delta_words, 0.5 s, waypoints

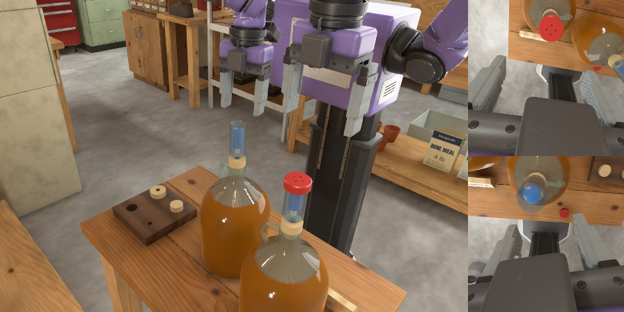R 24 294 681, -4 100 -6, -87 0 50, 66. L 128 213 467, 0 100 0, -71 0 70, 94. Base. Camera 692, 1 52 85, 100 -2 0

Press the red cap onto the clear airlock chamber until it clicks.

R right 24 down 168 away 125 tipaway 2 cw 3 tipright 2 L left 1 tipaway 0 B500500500
